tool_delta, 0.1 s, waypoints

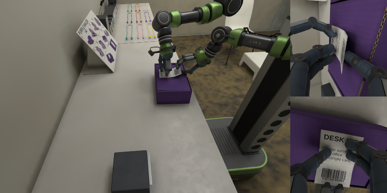R 88 470 697, 2 100 0, -27 0 96, 24, tips 0 -22 146, 12 19 147, -12 20 146. L 162 457 698, -88 47 1, 47 88 0, 16, tips 0 17 145, 12 -16 147, -12 -16 147. Base. Camera 571, -2 68 73, 100 3 0

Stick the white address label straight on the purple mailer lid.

R499500504500499500502t500499500i500503501m500500501 L499501500498500500504t500504501i500499499m500500500 B500499500
